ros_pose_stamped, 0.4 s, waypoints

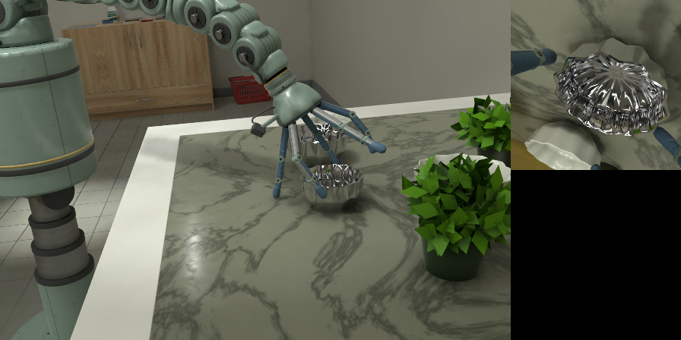R 220 -781 68, 19 -50 -84, 98 9 17, 144, tips 0 -79 191, 138 -45 166, 46 63 191, -46 63 191, -136 -44 168. Camera -585 -1264 446, 70 61 -36, 64 -77 -7
pose: {position: {x: 0.2199, y: -0.7805, z: 0.0679}, orientation: {x: 0.663, y: 0.694, z: -0.122, w: 0.253}}
gripper: {position: 0.1444}
thumb: {thumb_x: 0.0000, thumb_y: -0.0787, thumb_z: 0.1915}
index: {index_x: 0.1385, index_y: -0.0450, index_z: 0.1655}
middle: {middle_x: 0.0459, middle_y: 0.0632, middle_z: 0.1912}
ring: {ring_x: -0.0461, ring_y: 0.0634, ring_z: 0.1911}
little: {little_x: -0.1361, little_y: -0.0442, little_z: 0.1677}

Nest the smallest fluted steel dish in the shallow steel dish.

pose: {position: {x: 0.2201, y: -0.7802, z: 0.0674}, orientation: {x: 0.663, y: 0.694, z: -0.122, w: 0.253}}
gripper: {position: 0.1174}
thumb: {thumb_x: 0.0000, thumb_y: -0.0667, thumb_z: 0.1915}
index: {index_x: 0.1385, index_y: -0.0454, index_z: 0.1649}
middle: {middle_x: 0.0370, middle_y: 0.0509, middle_z: 0.1911}
ring: {ring_x: -0.0372, ring_y: 0.0512, ring_z: 0.1911}
little: {little_x: -0.1381, little_y: -0.0452, little_z: 0.1657}
